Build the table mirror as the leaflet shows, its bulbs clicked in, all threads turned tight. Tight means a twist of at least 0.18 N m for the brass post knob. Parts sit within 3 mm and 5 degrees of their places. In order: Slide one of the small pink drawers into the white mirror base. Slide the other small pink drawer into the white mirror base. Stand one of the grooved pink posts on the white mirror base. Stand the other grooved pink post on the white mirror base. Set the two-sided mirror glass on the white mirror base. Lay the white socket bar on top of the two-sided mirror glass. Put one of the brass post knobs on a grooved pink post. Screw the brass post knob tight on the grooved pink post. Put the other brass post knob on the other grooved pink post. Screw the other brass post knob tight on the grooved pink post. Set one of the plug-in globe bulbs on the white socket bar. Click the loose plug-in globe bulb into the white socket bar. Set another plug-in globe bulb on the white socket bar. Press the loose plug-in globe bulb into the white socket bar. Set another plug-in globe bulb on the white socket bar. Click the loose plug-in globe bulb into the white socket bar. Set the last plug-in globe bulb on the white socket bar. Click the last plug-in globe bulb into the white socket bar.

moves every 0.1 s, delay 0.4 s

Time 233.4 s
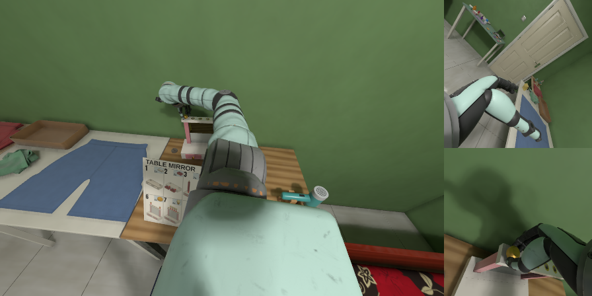C546 R454618427500600500543500590019t513523604i518556605m503556604e504564362 L394591220470499595591471529081t513510603i518411604m503411605e474625142 E420545

Rt504532485i497477490m500490496
Rt504535482i496475488m500489495
R501498499t505536481i496474488m501488495
hold
hold
hold
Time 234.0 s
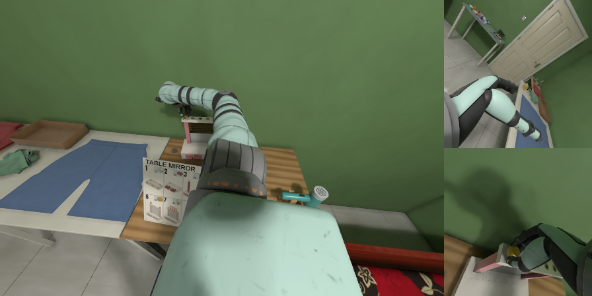C546 R454618427500600500544500590017t513525604i520555605m503555605e504564362 L394591220470499595591471529081t513510603i518411604m503411605e474625142 E420545

R501498499500506500500
R501498499500511500500
R501498498500512500500
R501498498500513500500
R502498499500513500500
R502498499500512500500
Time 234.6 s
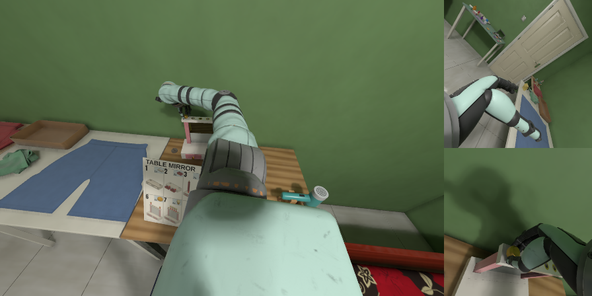C546 R454618427500600500549500587017t512524604i519555605m504555605e502565362 L394591220470499595591471529081t513510603i518411604m503411605e474625142 E420545

R502498499500508500500t511536480i497476488m500487494
hold
hold
R503498498500504500500
R502498498500507500500t514537480i497477489
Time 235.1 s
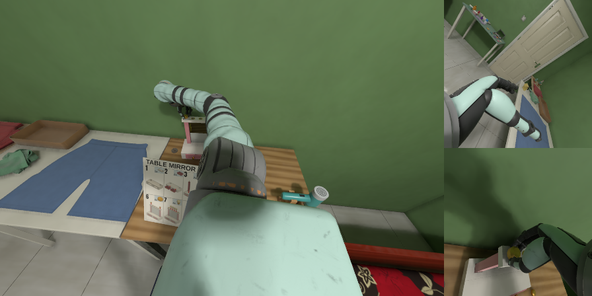C546 R454619427500600500567500574017t507525604i520553605m504556605e496567361 L394591220470499595591471529081t513510603i518411604m503411605e474625142 E420545

R502498499500506500500
hold
hold
R502498499500500500500t516537479
hold
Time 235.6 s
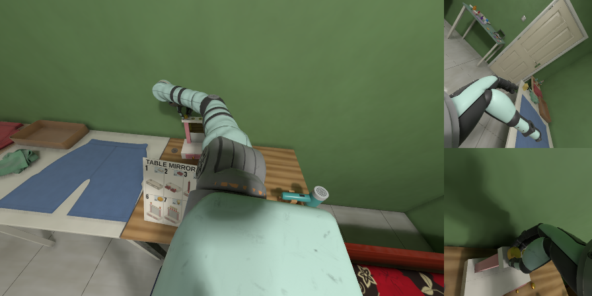C546 R454619427500600500572500569017t507524604i520552605m504555604e493568361 L394591220470499595591471529081t513510603i518411604m503411605e474625142 E420545

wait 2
Rt515533484i497480491m500488495
Rt507515496i498491497m500495498
Rt500499500i500501500m500501500
hold
Rt501499500i500502500m500502500
Rt501499500i500502500m500502500
Rt501496500i500504500m500505500
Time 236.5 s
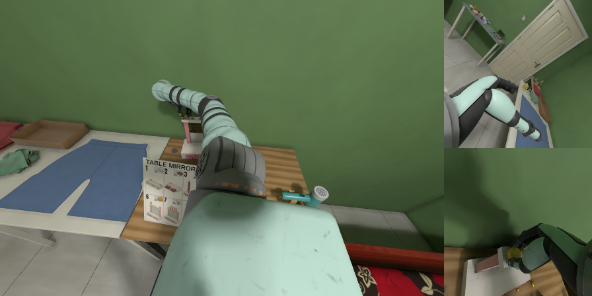C546 R454619427500600500572500569018t508523604i520553605m504556604e493568361 L394591220470499595591471529081t513510603i518411604m503411605e474625142 E420545

Rt504495500i499506500
Rt504497500i498505500m499502500
Rt504499500i498502500
hold
Rt501501501m500499501
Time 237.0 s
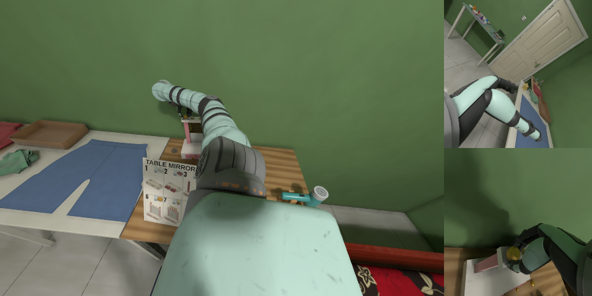C546 R454619427500600500573500568027t508519604i520558605m504560605e492568361 L394591220470499595591471529081t513510603i518411604m503411605e474625142 E420545

Rm500500501
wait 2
R501486498t501500500
R503473498
R508466494501498500500
R514463489500495500500
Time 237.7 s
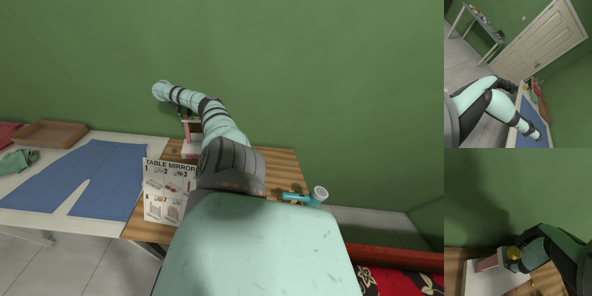C546 R454619427500600500573500568030t512518605i518561605m503561605e492568361 L394591220470499595591471529081t513510603i518411604m503411605e474625142 E420545

R522467484500492500500
R527472481500491500500
R528476481499491500500e528419488
R519485482499492500500
R510493482499493500500
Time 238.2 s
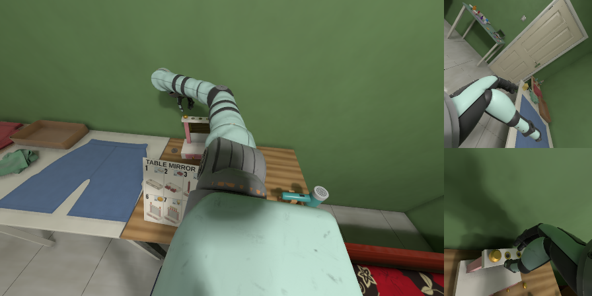C546 R459603423500600501568499573030t513518605i518561605m503561605e506556363 L394591220470499595591471529081t513510603i518411604m503411605e474625142 E420545

R510493485499494500500
R515493489499494500500
R519496489499494500500e505477486
R527504482500491500500e508477484
R532515476500487499500
